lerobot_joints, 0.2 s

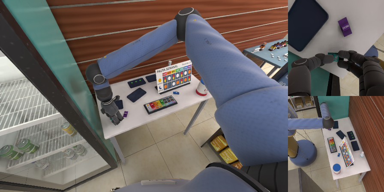R joints 97 11 -109 116 -71 -2 -27, 562 90 29, 0 0 -100, -76 -66 0, 9, tips 0 -17 158, 15 15 160, -15 15 160. Torso joints 644. Base. Camera 135 -18 686, 66 -14 -74, -21 -98 0
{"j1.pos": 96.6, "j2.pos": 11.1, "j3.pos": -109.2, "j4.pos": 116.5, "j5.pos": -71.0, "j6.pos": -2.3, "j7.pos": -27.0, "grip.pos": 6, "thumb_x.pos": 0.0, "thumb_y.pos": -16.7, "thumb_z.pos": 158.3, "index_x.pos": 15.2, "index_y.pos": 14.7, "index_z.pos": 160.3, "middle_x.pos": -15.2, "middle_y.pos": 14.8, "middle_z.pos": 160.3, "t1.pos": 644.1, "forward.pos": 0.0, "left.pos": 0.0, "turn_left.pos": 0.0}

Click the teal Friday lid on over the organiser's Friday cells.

{"j1.pos": 97.6, "j2.pos": 15.0, "j3.pos": -110.0, "j4.pos": 118.3, "j5.pos": -70.7, "j6.pos": -2.0, "j7.pos": -26.3, "grip.pos": 0, "thumb_x.pos": 0.0, "thumb_y.pos": -12.0, "thumb_z.pos": 156.2, "index_x.pos": 15.2, "index_y.pos": 11.0, "index_z.pos": 158.7, "middle_x.pos": -15.2, "middle_y.pos": 11.2, "middle_z.pos": 158.8, "t1.pos": 644.2, "forward.pos": 0.0, "left.pos": 0.0, "turn_left.pos": 0.0}
